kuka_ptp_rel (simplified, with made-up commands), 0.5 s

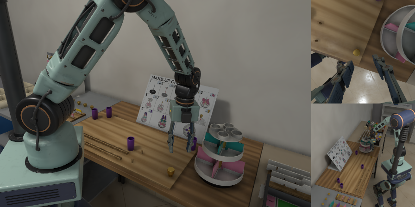R joints 19 30 36 117 -27 41 -46, 450 79 157, 0 -1 -100, 99 -16 0, 55. Torso joints 368. Base. Camera 159 -562 639, 25 88 -40, 97 -26 5

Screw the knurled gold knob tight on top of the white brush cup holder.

PTP_REL {A1 -3.96, A2 4.15, A3 -3.60, A4 5.43, A5 -8.07, A6 -8.63, A7 -0.06}
